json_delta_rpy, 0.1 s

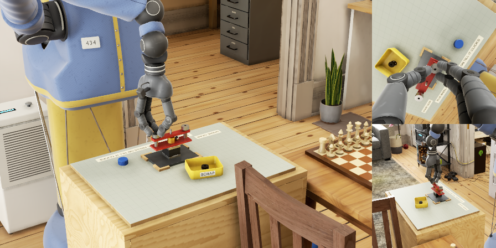R 706 -53 123, 0 -1 -100, -89 -46 0, 8, tips 0 -16 176, 15 15 177, -15 14 177. Camera 2249 -754 894, -81 42 -41, 47 88 -1

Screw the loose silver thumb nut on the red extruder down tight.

{"arm": {"position": {"x": 0.6, "y": -0.7, "z": 0.0}, "rotation": {"roll": 0.1, "pitch": -0.1, "yaw": -10.6}, "grip": 0.00}}
